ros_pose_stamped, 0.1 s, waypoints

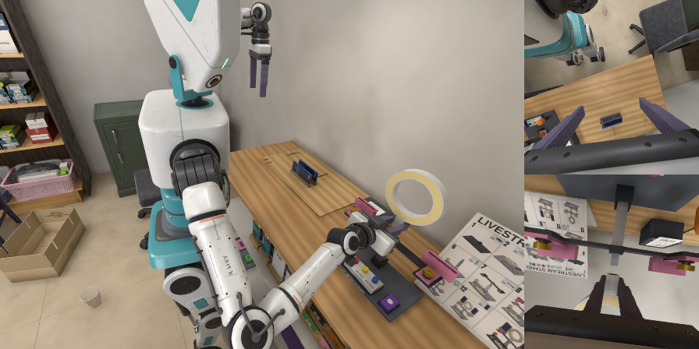R 627 -319 220, 97 18 -17, -18 98 0, 26. L 339 282 472, 0 0 -100, 0 100 0, 128. Base. Camera 36 -668 720, 29 78 -56, 95 -31 6
right_pose: {position: {x: 0.6274, y: -0.3187, z: 0.2204}, orientation: {x: -0.070, y: 0.762, z: 0.058, w: 0.641}}
right_gripper: {position: 0.0263}
left_pose: {position: {x: 0.3393, y: 0.2816, z: 0.4722}, orientation: {x: 0.000, y: -1.000, z: 0.000, w: 0.000}}
left_gripper: {position: 0.1280}
base: {forward: 0.0000, left: 0.0000, turn_left: 0.000}

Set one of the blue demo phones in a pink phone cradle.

right_pose: {position: {x: 0.6277, y: -0.3191, z: 0.2174}, orientation: {x: -0.065, y: 0.764, z: 0.062, w: 0.639}}
right_gripper: {position: 0.0170}
left_pose: {position: {x: 0.3392, y: 0.2816, z: 0.4723}, orientation: {x: 0.000, y: -1.000, z: 0.000, w: 0.000}}
